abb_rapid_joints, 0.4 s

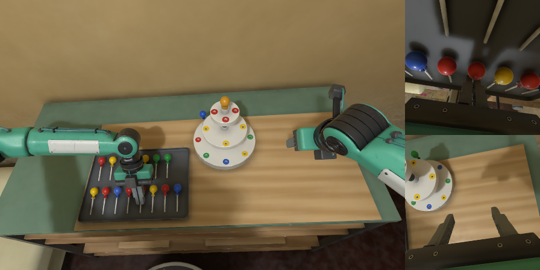R joints 121 57 -119 113 89 -60 36, 612 -277 243, 41 14 -90, 33 -94 0, 70. L joints 73 47 -95 113 107 -82 82, 393 163 29, -52 -19 -83, 35 -94 0, 3. Torso joints 606. Base. Camera 246 -153 763, 51 22 -83, 31 -95 -7
T_ROB_R: MoveAbsJ [121.1,57.3,-118.6,112.9,89.0,-60.3,35.9], vmax, fine, tool0;
T_ROB_R: g_MoveTo 70.2;
T_ROB_L: MoveAbsJ [73.4,47.3,-95.2,112.7,106.7,-81.5,81.8], vmax, fine, tool0;
T_ROB_L: g_MoveTo 3.1;
Set_torso [606.1];
Set_base [0.0,0.0,0.0];

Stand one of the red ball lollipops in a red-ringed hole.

T_ROB_R: MoveAbsJ [120.9,57.4,-118.7,113.0,88.8,-60.2,36.0], vmax, fine, tool0;
T_ROB_L: MoveAbsJ [76.0,47.5,-95.2,114.2,107.6,-82.2,83.5], vmax, fine, tool0;
T_ROB_L: g_MoveTo 0.2;
Set_torso [608.2];
Set_base [-0.2,0.0,0.0];
